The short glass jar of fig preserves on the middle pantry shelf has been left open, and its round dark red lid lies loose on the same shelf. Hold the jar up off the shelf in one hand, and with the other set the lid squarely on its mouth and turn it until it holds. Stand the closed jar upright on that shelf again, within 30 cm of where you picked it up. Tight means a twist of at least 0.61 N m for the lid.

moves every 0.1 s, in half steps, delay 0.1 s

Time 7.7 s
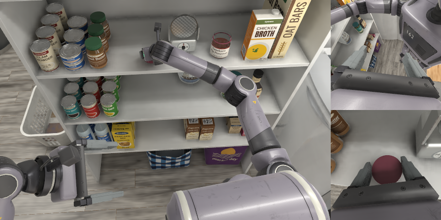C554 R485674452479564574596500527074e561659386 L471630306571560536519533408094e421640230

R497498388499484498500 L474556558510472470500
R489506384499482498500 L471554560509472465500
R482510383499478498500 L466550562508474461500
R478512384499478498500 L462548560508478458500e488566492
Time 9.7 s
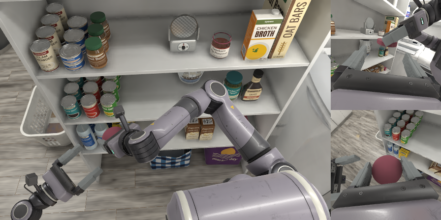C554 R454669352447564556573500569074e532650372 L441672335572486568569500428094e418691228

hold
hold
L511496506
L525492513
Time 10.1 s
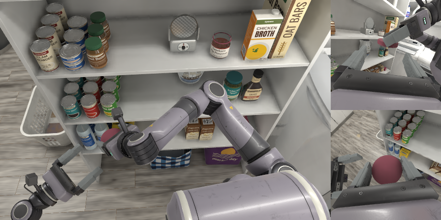C554 R454669351447564556572500569074e531650372 L441672335572486568569500428094e418691227

L540488524
L546486531
L547488539e502492533
L547488541e503492537
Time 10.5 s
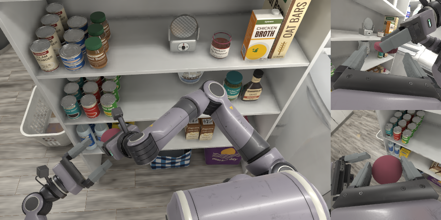C554 R454669351447564556572500569074e531650372 L449669340572486568569500428094e418690231

L541492538e505494536
L535492531
L524496521
L516496515
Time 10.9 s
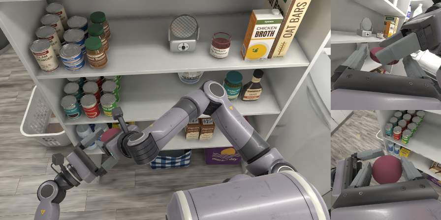C554 R454669351447564556572500569074e531650372 L458668347572486568569500428094e419689238

L508498509
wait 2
L499500498500500500460
L500500500500500500460
L500500500500500500460
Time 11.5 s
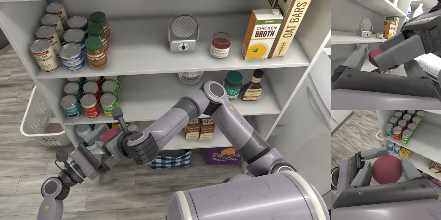C554 R454669351447564555572500569074e531650372 L459667349572486568569500428094e420689240

hold
L502500499500500500460
L500500500500500500490
L500500500500500500490
L500500500500500500490
hold
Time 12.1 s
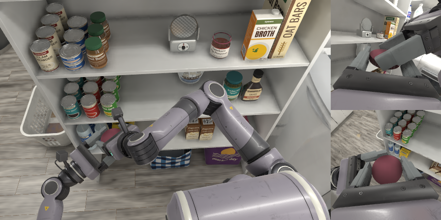C554 R454669351447564555572500569074e531650372 L459667349572486569569500428075e420689240

hold
hold
hold
R500500500500500500520
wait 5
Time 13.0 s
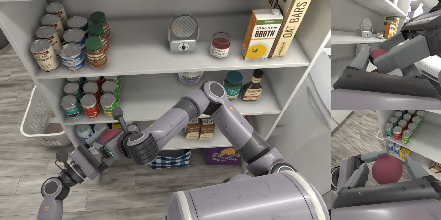C554 R454669351447564555572500569094e531650372 L459667349572486569569500428075e420689240

R506494498e506482498
R516484488e513464497
R533470489504500502500e530450501
R549464502507498505500e550448509
R560468529512496508500e572468527
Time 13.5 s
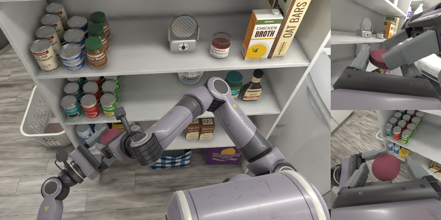C554 R457665349447563556572499569094e534644371 L459667349572486569569500428075e420689240

R562480565516494512500e592500547
R558494590518492514500 L498504494500504500500
R552504601518494514500 L490508482500510500500
R549510601516496512500 L481514469502516499500
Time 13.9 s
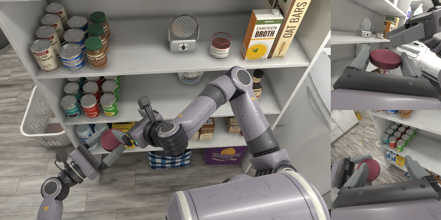C554 R470661361439553560569498572094e552642379 L459668348572486568569500427075e420689240

R552510598515498511500 L474518459502522499500
R560510596514502509500 L472522453500524500500
R570508592509506508500 L469520450500526500500
R578508586504510505500 L469520450500526500500
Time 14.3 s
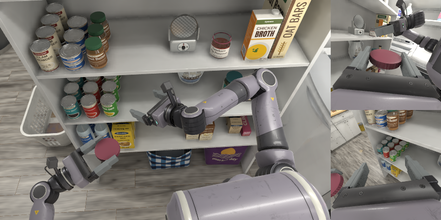C554 R481663381435541564568495573094e576652386 L454671341581486557558500418075e420690238

R586504579501514502500 L471520451500526500500
R593504573497520500500 L474518459501522502500
R599504565495524497500 L479514467501518502500
R602504562495526497500 L489508478500512500500
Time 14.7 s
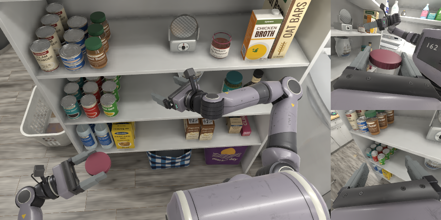C554 R499664398440539570575495566094e598660383 L448675331589486542543500410075e420691239

R602504565496526498500 L496504490
R601506566498528501500
R598508569504528505500 L500500500
R595508571510528505500
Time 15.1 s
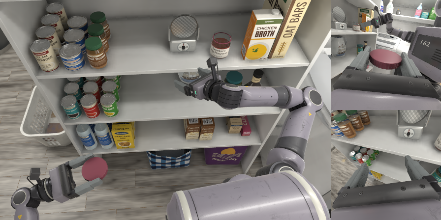C554 R520665411455541579586496551094e613665376 L446676328592486538538500408075e420691240

R596510576514530507500
R594510577515530508500
R590512578518530511500
R583512579519528510500e530516468
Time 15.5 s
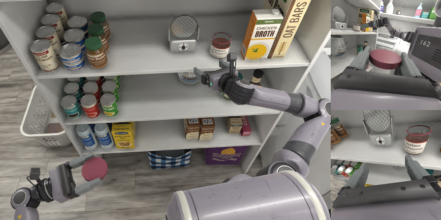C554 R540667427471532590595497532094e625669367 L446676328592486538538500408075e420691239

R573512577518524508500e518514479 Le497494500
R554512570512518505500
R532508557510512505500
R515508538504506502500
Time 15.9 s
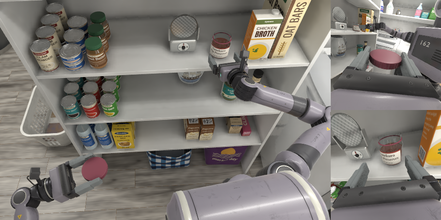C554 R556669442485520597599499515094e630671362 L446676328592486538538500408075e420690239

R505502517
hold
hold
R500500500
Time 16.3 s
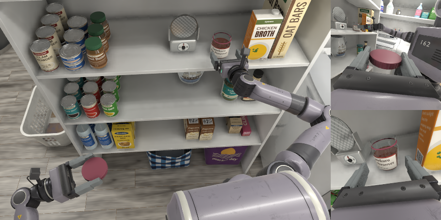C554 R558671447487518598599500513094e629671363 L446676328592486538538500408075e420690239

R498502507
R497502518
R495504531
R494506542
R494510548500502500500
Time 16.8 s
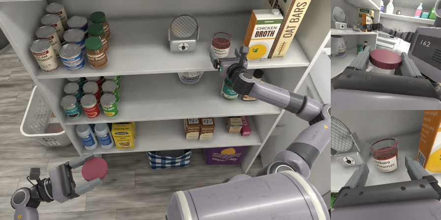C554 R558671451488518598599500513094e628671364 L446676328592486538538500408075e420690239

R494510551
R493510549
R494508542
R496506532
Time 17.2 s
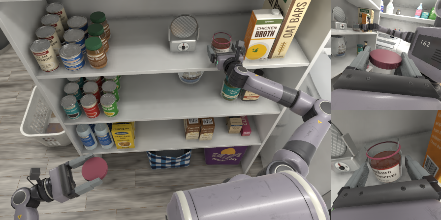C554 R556673461489518598599500512094e624670369 L446676328592486538538500408075e420690239

R497504524
R499502514
hold
R500500500
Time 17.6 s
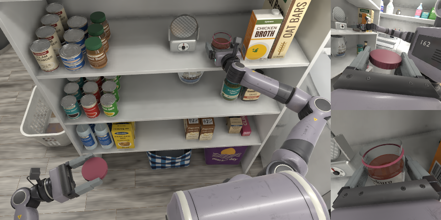C554 R556674466488518598599500512094e621669371 L446676328592486538538500408075e420690239

R500500500500500503460 L500500500
R500500500500500503460
R500500500500500500460
hold
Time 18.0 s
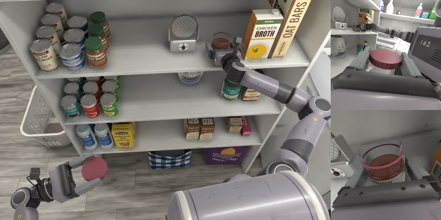C554 R556674466488518598599501512094e621669371 L446676328592486538538500408075e420690239

R500500500500500500460
R500500500500500500490
R500500500500500500490
R500500500500500500490
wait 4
R496486495
R491474489
R476466470
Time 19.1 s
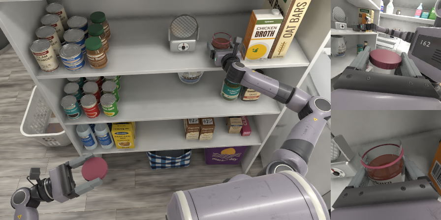C554 R556674466489518598599500512082e621669371 L446676328592486538538500408075e420690239

R463468452502498499500
R445474434502494499500
R434480422500488500500
R426484413500482500500
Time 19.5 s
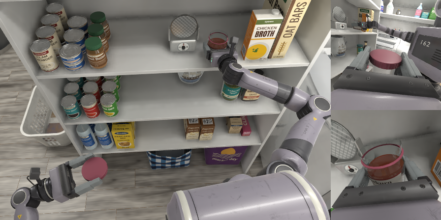C554 R548668458487518597599500513082e620669372 L446676328592486538538500408075e420690239

R425482411500476500500
R422482411500472500500
R422486411501470502500
R419492411503468500500
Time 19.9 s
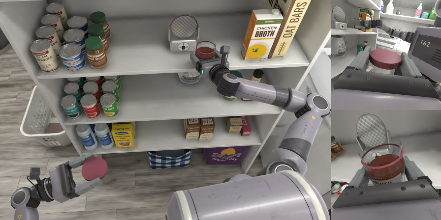C554 R533665440472519594596500529082e618668374 L446676328592486538538500408075e420690239

R419502414502468499500
R418514415500466500500e480490510
R417524418500464500500
R419534422500464500500
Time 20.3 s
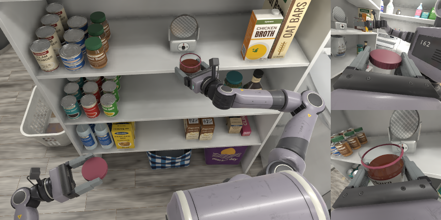C554 R516666422451518585587500550082e614667376 L446676328592486538538500408075e420690239

R420548427500464500500
R421554431498462501500
R424558431498462501500
R428560430500464500500
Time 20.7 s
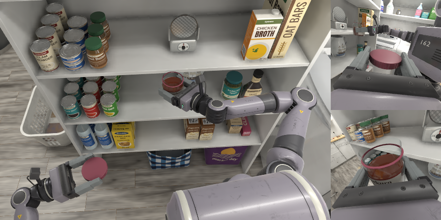C554 R498675407430518569571500571082e608667379 L446676328592486538538500408075e420690239

R431560427500464500500
R436556421500464500500e456510517
R440552414500466500500
R447542406500466500500
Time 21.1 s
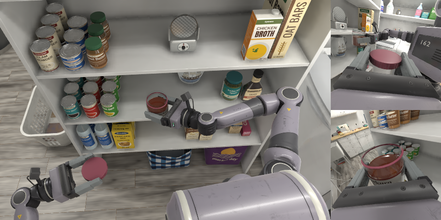C554 R484688392415519549550501587082e600670383 L446676328592486538538500408075e420690239

R453538401500468500500
R460530394501468502500
R465524390500470500500
R470516388500472500500
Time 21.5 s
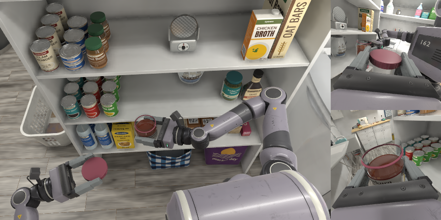C554 R473697371406518528528500596082e590674386 L446676328592486538538500408075e420690239

R470512388500474500500e432510507
R466512389500474500500
R454510396500476500500
R439508407500480500500
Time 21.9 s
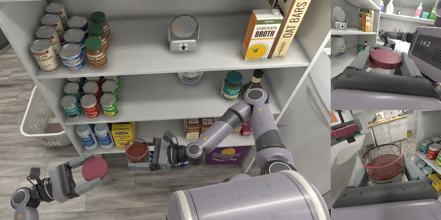C554 R466700348402518509509501600082e576678388 L446676328592486538538500408075e420690239

R427506417500482500500
R422504438500486500500
R423502458500492500500
R436498479500496500500 L500506500
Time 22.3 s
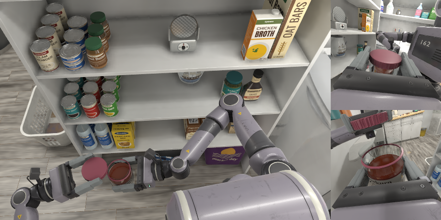C554 R452702331402519496496501600081e555681385 L446676328592486538538500408075e420690239

R451498487 L500512500
R465498496 L501518502
R475498498 L503520500
R487496501 L502520499
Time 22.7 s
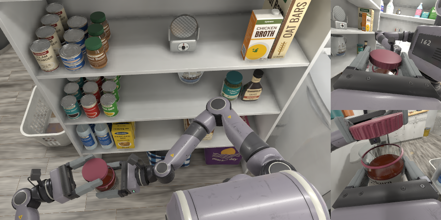C554 R440702327402519494494501600082e545681381 L446678328592486538538500408075e420691240

R496496501 L500516500
L500510500
hold
hold
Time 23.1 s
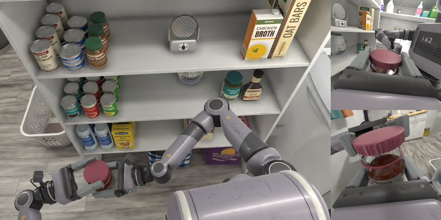C554 R439702327402519494494501600082e543681381 L446682328592486538538500408075e421692240

hold
L502498499
hold
L503498497
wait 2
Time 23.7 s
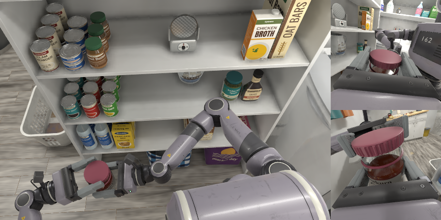C554 R439702327402519494494501600082e543681381 L447682328592486538538500408075e421692239

L502500499
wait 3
L501502502
L503504500
L502506499
L500508500
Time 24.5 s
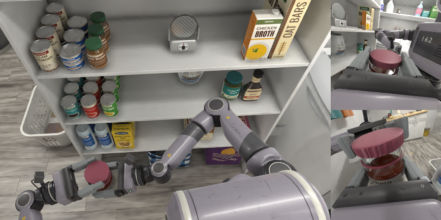C554 R439702327402519494494501600082e543681381 L447682328592486538538500408075e421692239

L500508500
hold
hold
hold
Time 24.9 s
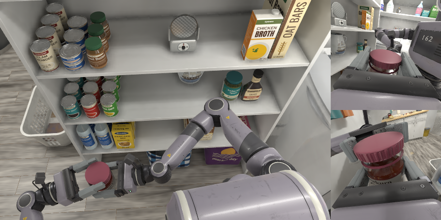C554 R439702327402519494494501600082e543681381 L447684328592486538538500408075e421693239

L500502500
L500506500
hold
L502504499500500500519
hold
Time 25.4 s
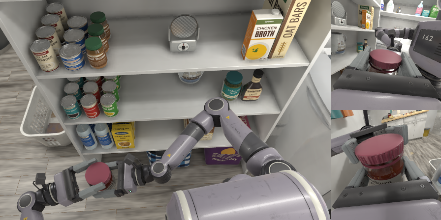C554 R439702327402519494494501600082e543681381 L447685328592486538538500408075e421693239

hold
hold
L500498500
L500482500498500504500
L500460500495500510500
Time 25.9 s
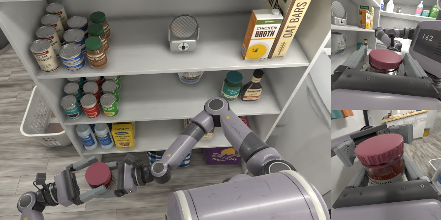C554 R439702327402519494494501600081e543681381 L447685328592486538538500408094e421694239

L500444500488500526500
L502440499483500544500
L502446499478500559500
L502460499470500563500
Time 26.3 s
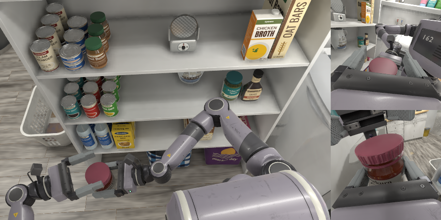C554 R438702327402519494494501600081e543681381 L447675328592505538538500408094e418683239

L500478500451492554500
L497492500435478541500e509400513
L497502500424462529500e514410509
L497508497421452522500
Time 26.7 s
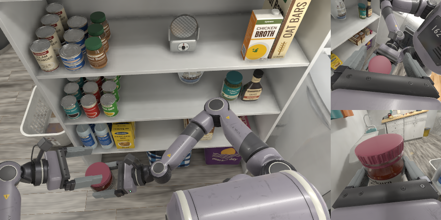C554 R439702327402519494494501600081e543681381 L447670328580551533546486412094e418661241

L499510498422442518500
L496508498425434518500
L497506497431426518500
L497504497435422517500
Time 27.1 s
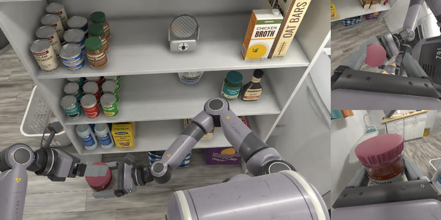C554 R439702327402519494494501600081e543681381 L446671327558577525577456454094e422646244

L497504497441416517500e537434515
L497504500445412519500
L499504498452408521500
L497504497458406521500
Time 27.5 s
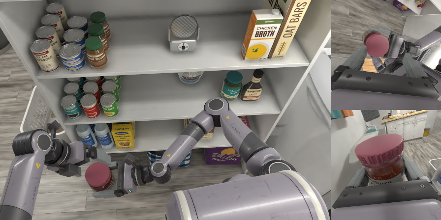C554 R439702327402519494494501600081e543681381 L445672327535592515589462525094e430633247

L497504497466402522500
L496506498472398522500
L497508500476396521500e551458519
L499510498482394519500e553462520
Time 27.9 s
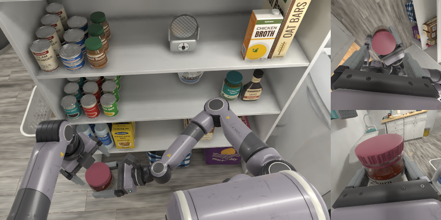C554 R439702327402519494494501600081e543681381 L444674326512599507553488584094e439624251

L502512499488390511500e542470514
L503514500494386505500e522486507
L501514502497384500500e510494505
L501514502499386498500e498502501
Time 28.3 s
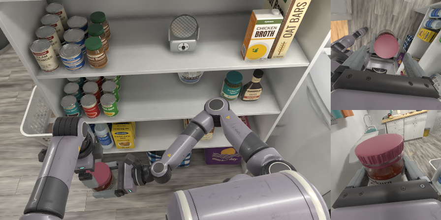C554 R439702327402519494494501600081e543681381 L444676326500600501479499598094e447618254

L502512499499394498500e503498500
L502510499500404500500e511492501
L503506500500422500500
L503502500500442500500
